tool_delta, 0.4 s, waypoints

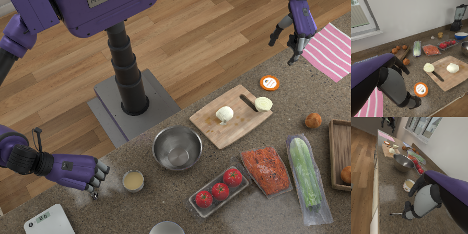R -425 1402 593, 12 99 11, 99 -12 -8, 9, tips 29 56 196, 30 107 198, 11 76 130, -17 71 115, -37 68 104. L 436 1309 1164, -36 91 -20, -48 1 88, 78, tips 27 -10 218, 26 -153 219, 11 -76 129, -17 -70 116, -37 -69 104. Camera 2400, -5 85 53, 100 6 0

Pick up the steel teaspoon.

R503473504512492466499t500502500i500500500m500500500r500500500l500500500 L500499501498502501501t500500500i500500500m500500500r500500500l500500500
